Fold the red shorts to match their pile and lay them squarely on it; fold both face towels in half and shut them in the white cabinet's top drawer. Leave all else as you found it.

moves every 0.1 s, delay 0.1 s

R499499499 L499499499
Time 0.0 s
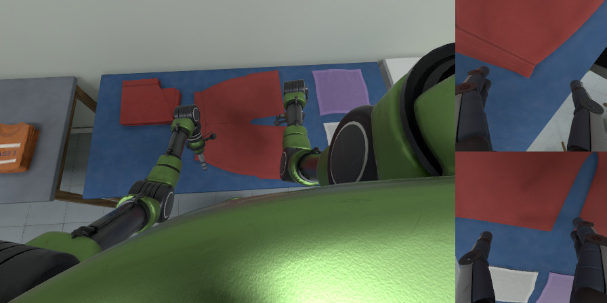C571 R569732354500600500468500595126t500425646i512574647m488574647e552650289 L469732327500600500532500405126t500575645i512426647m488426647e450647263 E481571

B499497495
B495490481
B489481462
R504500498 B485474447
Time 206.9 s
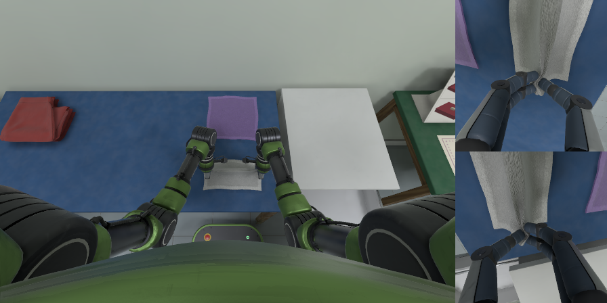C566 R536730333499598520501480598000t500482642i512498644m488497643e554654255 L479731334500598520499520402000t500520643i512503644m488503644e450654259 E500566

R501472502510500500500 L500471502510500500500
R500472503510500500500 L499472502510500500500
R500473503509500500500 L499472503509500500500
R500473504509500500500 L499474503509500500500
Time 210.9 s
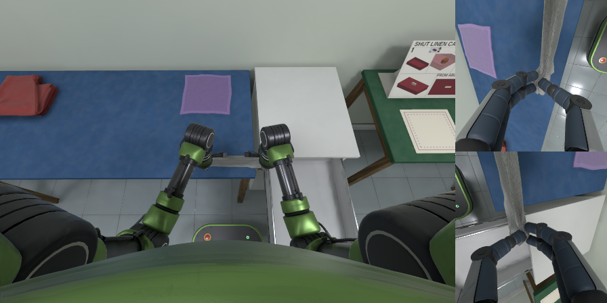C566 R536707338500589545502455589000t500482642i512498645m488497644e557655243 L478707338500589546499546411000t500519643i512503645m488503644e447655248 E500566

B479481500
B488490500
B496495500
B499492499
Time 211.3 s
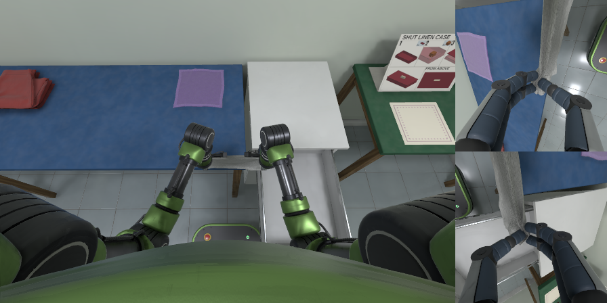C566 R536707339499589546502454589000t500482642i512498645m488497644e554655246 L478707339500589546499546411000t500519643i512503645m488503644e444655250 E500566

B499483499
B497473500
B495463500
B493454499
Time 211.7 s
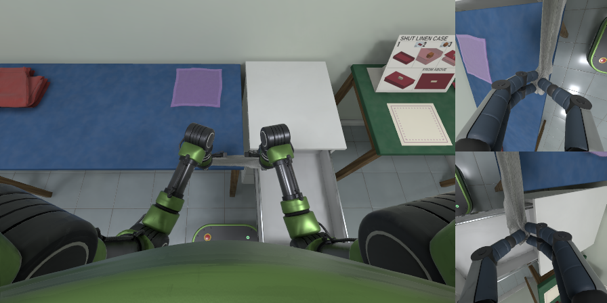C566 R538707337500589545501455589000t500482642i512498645m488497644e560655243 L480708337501589545499545411000t500519643i512503645m488503644e449655247 E500566

B492447499
B492442499
B492439499
B492436499
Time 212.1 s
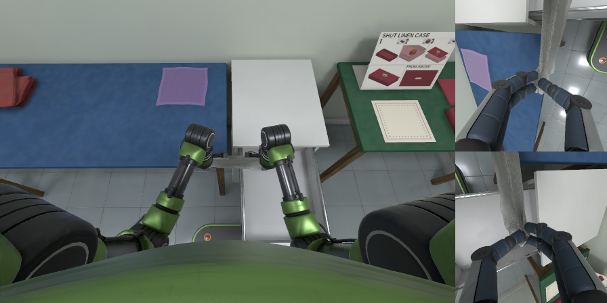C566 R537707338500589545502455589000t500482642i512498645m488497644e559655244 L479707338500589546499546411000t500519643i512503645m488503644e449655249 E500566

B492435499
B492436499
B492438499
B492441499
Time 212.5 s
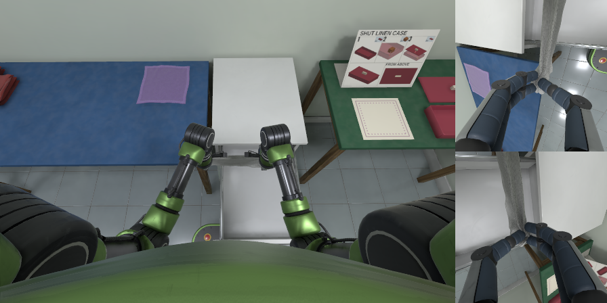C566 R536707338500589545501455589000t500482642i512498645m488497644e559655243 L479707338500589545499545411000t500519643i512503645m488503644e449655248 E500566

B493446499
B494453499
B495461499
B496469500
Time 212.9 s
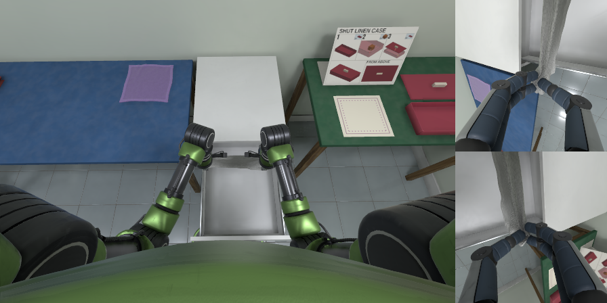C566 R536707338499589545502455589000t500482642i512498645m488497644e557655244 L478707338500589545499545411000t500519643i512503645m488503644e446655248 E500566

B498479500
B499489500
hold
hold
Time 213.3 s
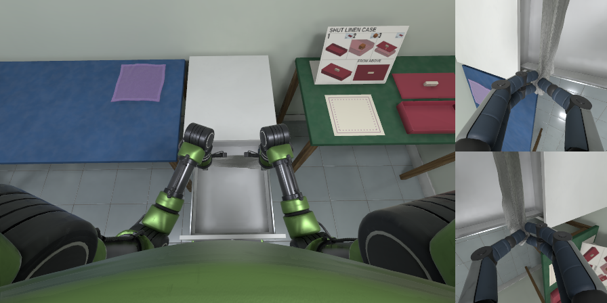C566 R535707338499589545502455589000t500482642i512498645m488497644e554655244 L478707338500589545499545411000t500519643i512503645m488503644e444655248 E500566

hold
hold
hold
hold
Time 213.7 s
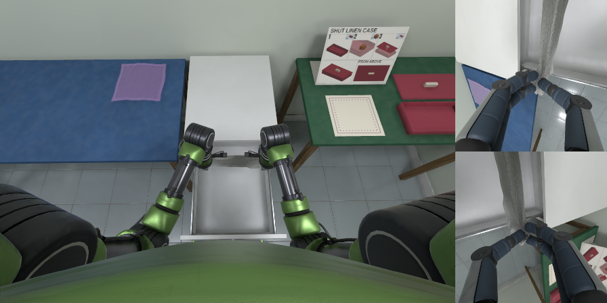C566 R537707338500589545501455589000t500482642i512498645m488497644e557655244 L479707338500589545499545411000t500519643i512503645m488503644e447655248 E500566

hold
hold
hold
hold
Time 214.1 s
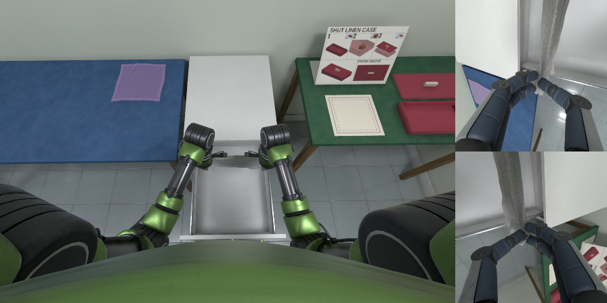C566 R536707338500589545501455589000t500482642i512498645m488497644e556655244 L479707338500589545499545411000t500519643i512503645m488503644e446655248 E500566

hold
R500500503501500500500 L500499502501500500500
R500500507502500500500 L500500506502500500500
R499500511504500500500 L499500511504500500500
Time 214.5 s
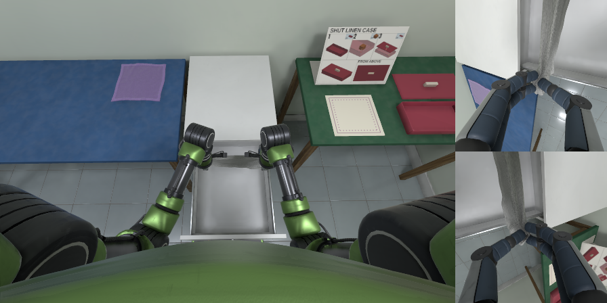C566 R537707338500589546501454589000t500482642i512498645m488497644e556655245 L479707338500589546499546411000t500519643i512503645m488503644e446655249 E500566

R499500515505500500500 L498500515505500500500
R498499518506500500500 L498500518506500500500
R498499521507499500500 L498500520507500501500
R498500523508499500500 L498500521507500501500
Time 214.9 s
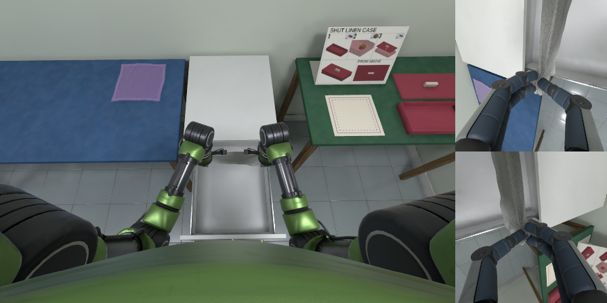C566 R536707343500587550502450587000t500482642i512498645m488497644e556655247 L478708343500586550499550414000t500519643i512503645m488503644e447655251 E500566

R498500524508499500500t500521491 L498500523508500501500
R498500525508500500500 L498500524508500500500
R498500526508500500500 L498499525508499500500
R498500526509500500500i500481489 L498500525508499500500m500518489
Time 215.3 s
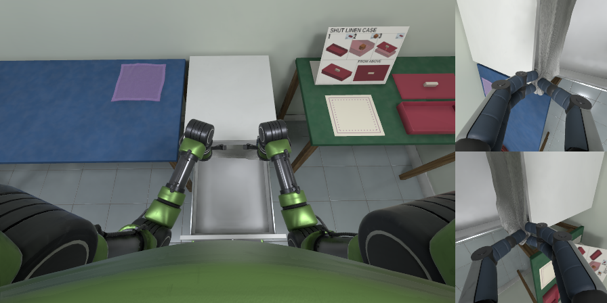C566 R535708352499582557501443582000t500483642i512498645m488497644e555655250 L478708351500582557499557418000t500519643i512502645m488502645e448654253 E500566

R498501525509500500500 L498500525508500500500
R498500525508499500500m500483490 L498500524508500500500
R498500523508499500500 L498499523508500500500
R498500521507499500500 L498500520507500501500
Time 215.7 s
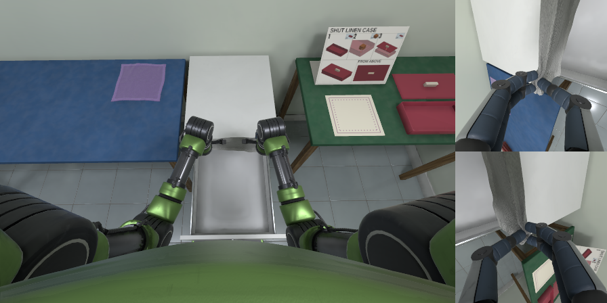C566 R535708360499576564501436576000t500483642i512498645m488497644e554654254 L477708360499577564499564423000t500519643i512502645m488502645e449654256 E500566

R499500519506500500500 L498500518507500501500
R499499516505500500500t500521491 L499500515506500500500
R499500513504500500500i500480488 L499499512505500500500
R499499508503500500500 L499499508
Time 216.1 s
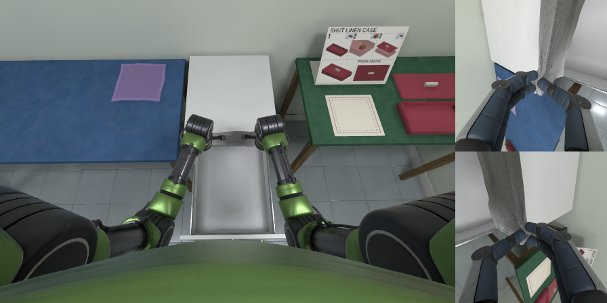C566 R534708367499572569501431572000t500483642i512499646m488497644e553654256 L477708366499572569499569428000t500518643i512502646m488502645e449654258 E500566

hold
R500499500t500521490
Rm500482489
hold
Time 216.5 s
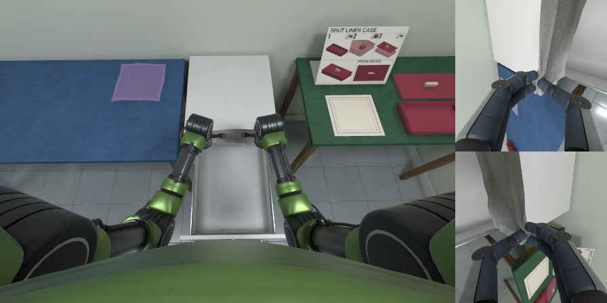C566 R534708369499571570501430571000t500483642i512499646m488498644e553654257 L477708368499571571499571429000t500518643i512502646m488502645e449654259 E500566

hold
hold
hold
hold
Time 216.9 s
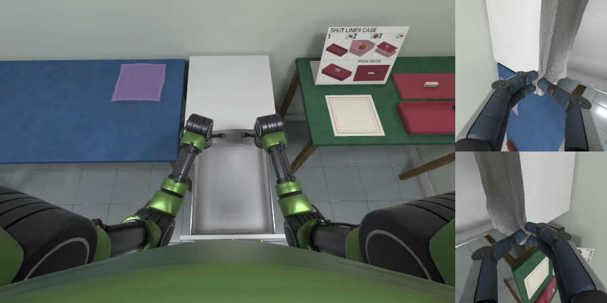C566 R534708369499571571501429571000t500483642i512498646m488497644e553654257 L477708368499571571499571429000t500518643i512502646m488502645e449654259 E500566

L499499499
hold
hold
R500500499 L499500499
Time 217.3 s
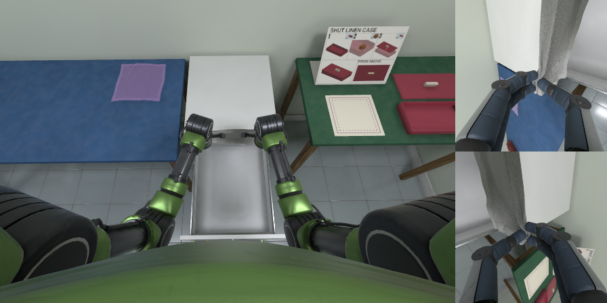C566 R534708368499571571501429571000t500483642i512498646m488497644e553654257 L477708368499571571499571429000t500518643i512502646m488502645e449654259 E500566

R500503499e500504501 L499503499e500503501
R500509499e500509501 L500509499e500509501
R500516499e500517501 L500516499e500517501
R500523499e500523501 L500523499e500523501
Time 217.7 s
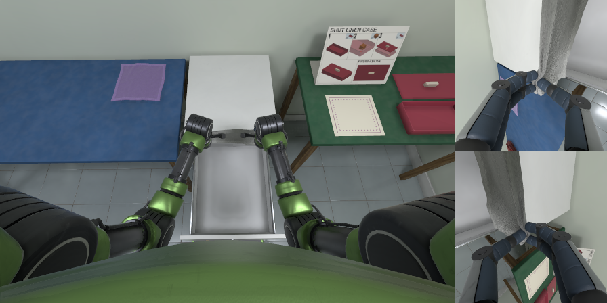C566 R534708368499571571501429571000t500483642i512498646m488497644e553655257 L476708368499571571499571429000t500518643i512502646m488502645e449655259 E500566

R500529499e500527501 L500530499e500527501
R500532499e500528501 L500533499e500528501
R500531499e500528501 L500531499e500528501
R500529499e500528501 L499529499e500528501
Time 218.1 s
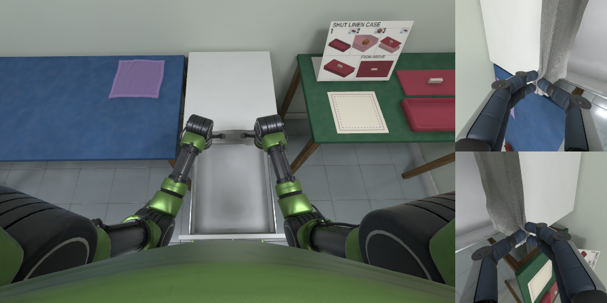C566 R534709368499571571501429571000t500483642i512498646m488497644e553655257 L477709368499571571499571429000t500518643i512502646m488502645e449655259 E500566

R500528499e500528501 L499527499e500528501
R500527499e500528501 L499528499e500528501
R500527499e500528501 L500528499e500528501
R501527499e500528501 L500528499e500528501
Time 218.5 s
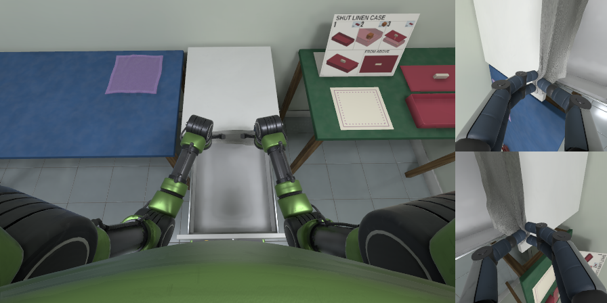C566 R534710369499571571501429571000t500483642i512498646m488497644e553655257 L476710368499571571499571429000t500518643i512502646m488502645e449655259 E500566

R501527499e500528500 L500527499e500528501
R501527499e500528500 L500526499e500528501
R500527499e500528500 L500526499e500528501
R500526499e500528501 L499526499e500528501
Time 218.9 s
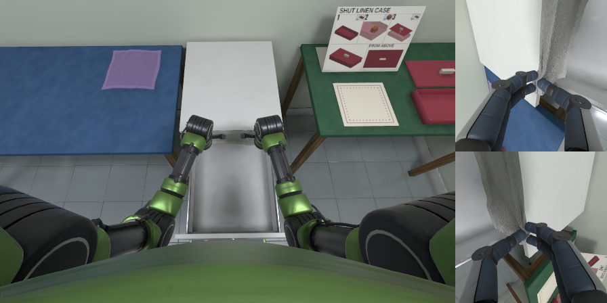C566 R534710368499571571501429571000t500483642i512498646m488497644e553655257 L477710368499571571499571429000t500518643i512502646m488502645e449655259 E500566

R500527499e500528501 L499527499e500528501
R500527499e500528501 L499527499e500528501
R500524499e500528501 L500524499e500528501
R500518500e500526500 L500518499e500526501
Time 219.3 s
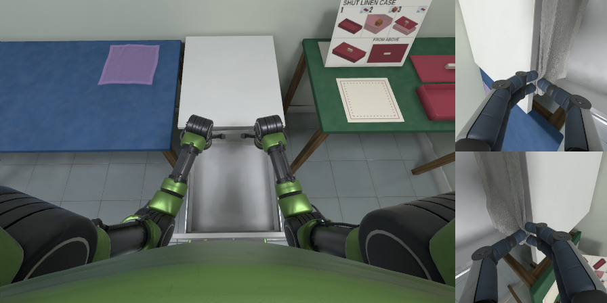C566 R534710368499571571501429571000t500483642i512498646m488497644e553654257 L476709368499571571499571429000t500518643i512502646m488502645e449654259 E500566

R500510500 L500510499
hold
R500501499
hold
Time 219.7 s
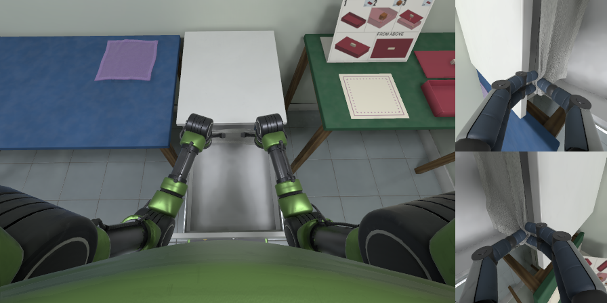C566 R534708369499571571501429571000t500483642i512498646m488497644e553654257 L476707368499571571499571429000t500518643i512502646m488502645e449654259 E500566

hold
hold
hold
hold
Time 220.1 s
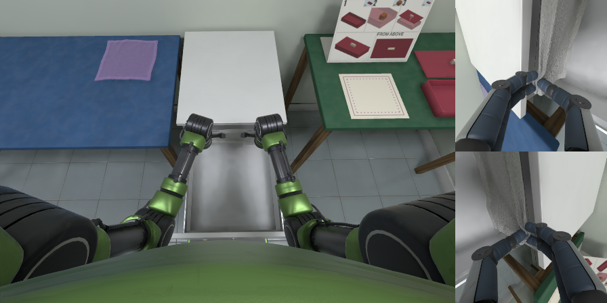C566 R534708369499571571501429571000t500483642i512498646m488497644e553654257 L476708368499571571499571429000t500518643i512502646m488502645e449654259 E500566

hold
L500500499
R500500499 L500501499
R500501499 L500502499
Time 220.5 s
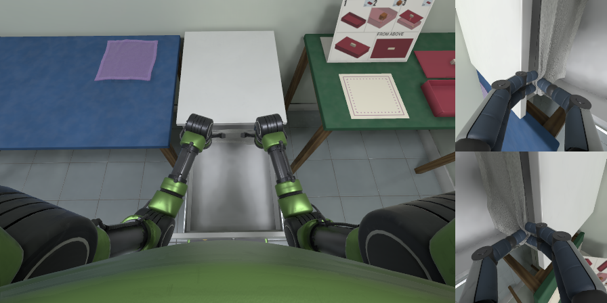C566 R534708369499571571501429571000t500483642i512498646m488497644e553654257 L476708368499571571499571429000t500518643i512502646m488502645e449654259 E500566

R500502499e500503500 L499502499e500503501
R500503499e500504500 L499502499e500504501
R500503499e500505500 L499502499e500505501
R500503500e500504501 L500503499e500504501
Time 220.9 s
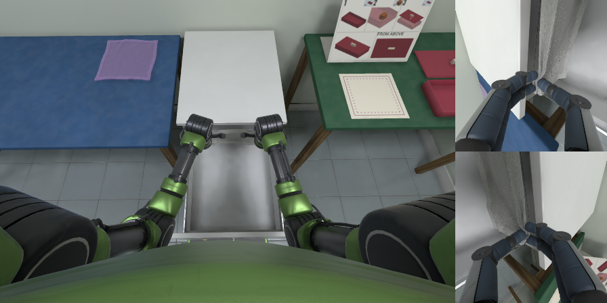C566 R534708368499571571501429571000t500483642i512498646m488497644e553654257 L476708368499571571499571429000t500518643i512502646m488502645e449654259 E500566

R501503500e500504501 L500504499e500504501
R501504500e500505501 L500504499e500505501
R501504499e500505500 L500504499e500505501
R500505499e500506500 L500505499e500505501
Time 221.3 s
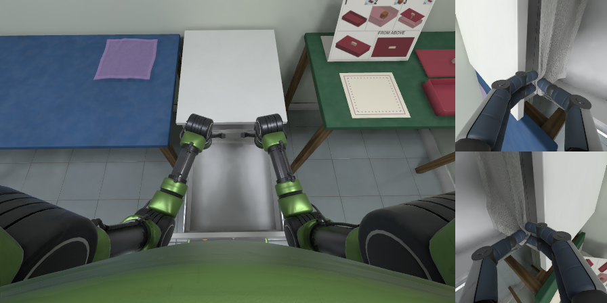C566 R534708369499571571501429571000t500483642i512498646m488497644e553654257 L476708368499571571499571429000t500518643i512502646m488502645e449654259 E500566

R500505499e500506500 L499505499e500505501
R500505499e500506500 L499506499e500506501
R500505499e500506500 L499506499e500506501
R500506499e500507500 L500506499e500507501
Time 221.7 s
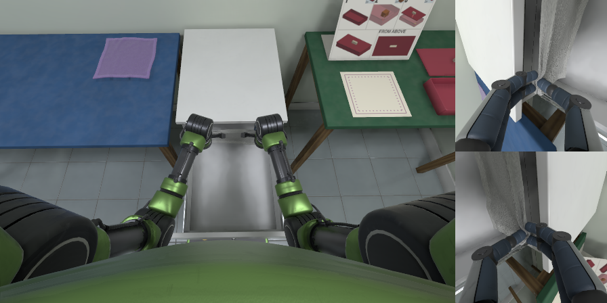C566 R534708369499571571501429571000t500483642i512498646m488497644e553654257 L476708368499571571499571429000t500518643i512502646m488502645e449654259 E500566

R500506499e500507500 L500506499e500507501
R500507499e500507500 L500506499e500507501
R500506499e500507500 L500506499e500507501
R500506499e500507500 L500506499e500507501
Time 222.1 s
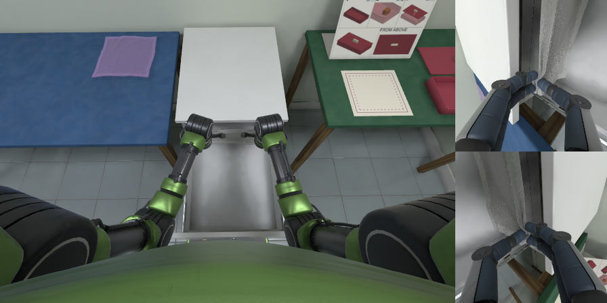C566 R534708369499571571501429571000t500483642i512498646m488497644e553654257 L476708368499571571499571429000t500518643i512502646m488502645e449654259 E500566

R500506499e500507500 L499507499e500507501
R500507499e500507501 L499507499e500507501
R500507500e500507501 L499507500e500507501
R500507500e500507501 L500506500e500507501
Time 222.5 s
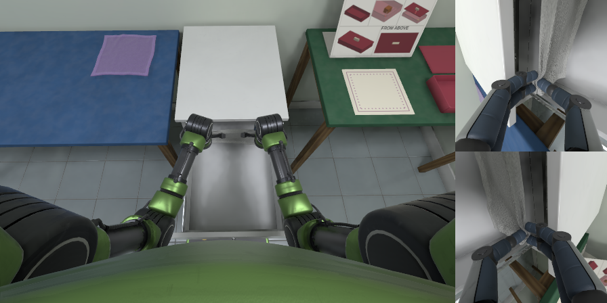C566 R534708368499571571501429571000t500483642i512498646m488497644e553654257 L476708368499571571499571429000t500518643i512502646m488502645e449654259 E500566

R500506500e500507500 L500506500e500507501
R501505499e500507500 L500506499e500506501
R501505499e500506500 L500506499e500506501
R500505499e500506500 L500505499e500506501
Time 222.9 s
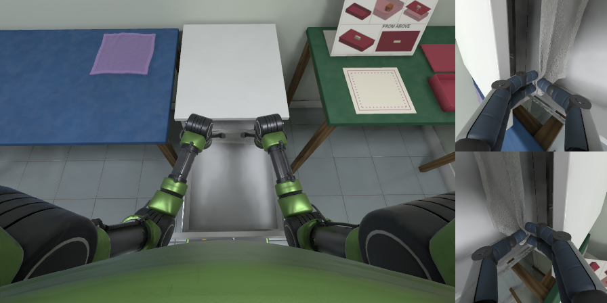C566 R534708369499571571501429571000t500483642i512498646m488497644e553654257 L476708368499571571499571429000t500518643i512502646m488502645e449654259 E500566

R500505499e500506500 L500505499e500506501
R500505499e500506500 L499505499e500506501
R500505499e500505500 L499504499e500505501
R500504499e500505500 L499504499e500505501
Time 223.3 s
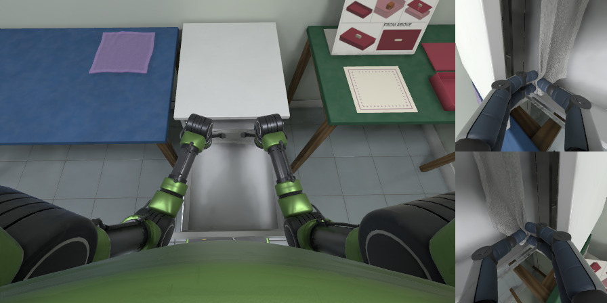C566 R534708369499571571501429571000t500483642i512498646m488497644e553654257 L476708368499571571499571429000t500518643i512502646m488502645e449654259 E500566

R500504499e500504500 L500504499e500504501
R500503499e500504500 Le500504501
R500503499e500503500 L500503499
Re500503501
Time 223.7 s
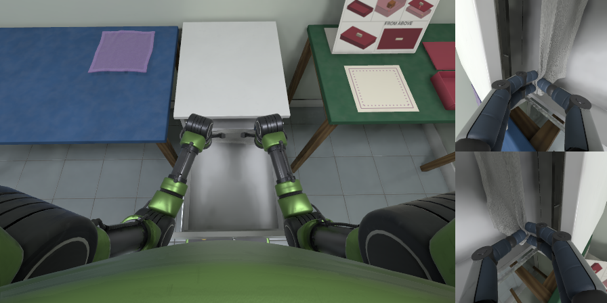C566 R534708369499571571501429571000t500483642i512498646m488497644e553654257 L476708368499571571499571429000t500518643i512502646m488502645e449654259 E500566

R500502500 L500502499
hold
L500501499
R501500499
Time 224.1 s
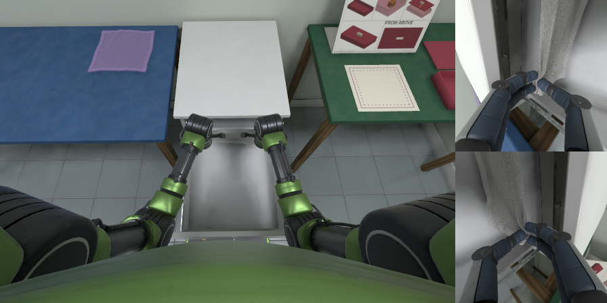C566 R534708369499571571501429571000t500483642i512498646m488497644e553654257 L477708368499571571499571429000t500518643i512502646m488502645e449654259 E500566

hold
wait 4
R500500498 L499500498
R500501496 L499501496
R500502495 L499502495499500500500
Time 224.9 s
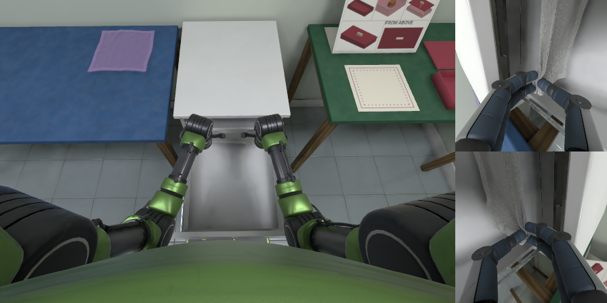C566 R534708368499571571501429571000t500483642i512498646m488497644e553654257 L477708368499571571499571429000t500518643i512502646m488502645e449654259 E500566

R500503494 L500503493
R500503493499500500500 L500503493
R500504492 L500504493
R500504492 L500504493
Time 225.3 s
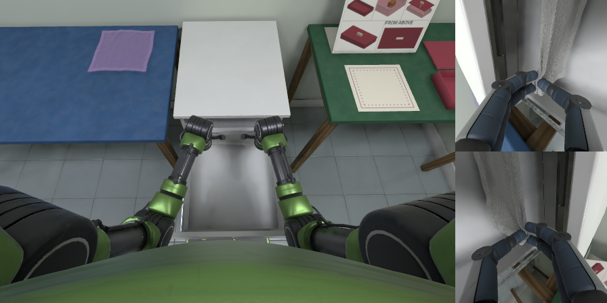C566 R534709367499571570501430571000t500483642i512498646m488497644e554654255 L476709366499571570499570429000t500518643i512502646m488502645e449654257 E500566

R500504493 L500504493499499500500
R500503493 L500503493
R500503493499500500500 L500503493
R500503493 L499503493
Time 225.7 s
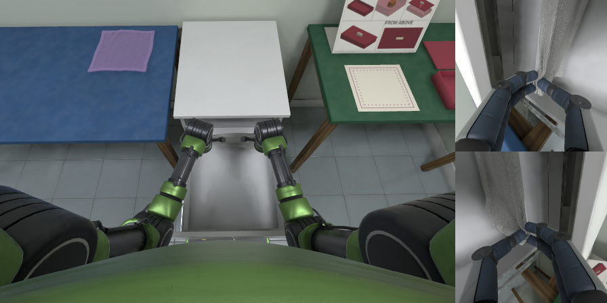C566 R534711365499572570501430572000t500483642i512498646m488497644e554654254 L477711364498572569500569428000t500518643i512502646m488502645e449654256 E500566

R500504493 L499504493
R501504493 L499504493499500500500
R501504493 L500504492
R501503493499499500500 L500504492
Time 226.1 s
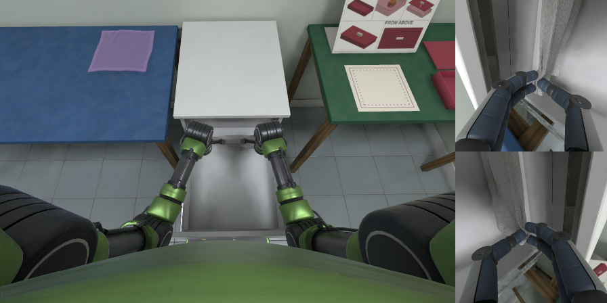C566 R534712363499572569501431572000t500483642i512498646m488497644e554654253 L476712362498572569500569428000t500518643i512502646m488502645e448654255 E500566

R500503493 L500504493
R500503493 L500503493
R500504493 L500503493499500500500
R500504493 L500504493
